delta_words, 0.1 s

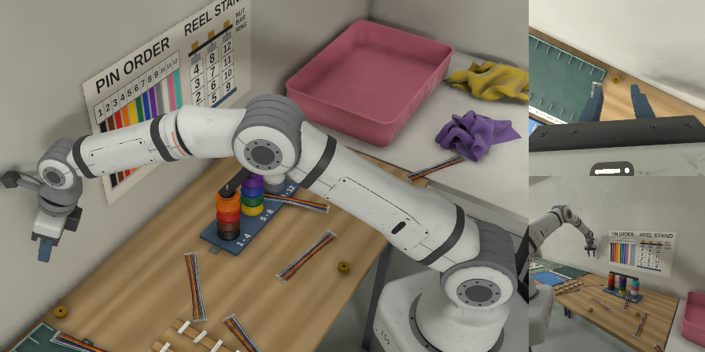R -402 905 812, -33 94 2, 5 0 100, 40. Base. Camera 1896, 1 66 75, 100 -1 0

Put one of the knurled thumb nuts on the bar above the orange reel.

R left 9 down 44 near 7 cw 1 tipleft 1 B500500500
